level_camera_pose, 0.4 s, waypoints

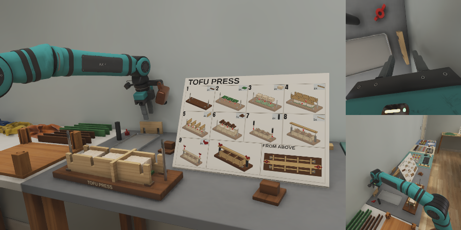R -128 238 1130, 8 97 24, 32 -26 91, 49. Base. Camera 1185, -2 22 98, 100 7 0
R468560533508597524532474591049 B500500500

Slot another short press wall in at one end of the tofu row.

R468569532509597524532474591049
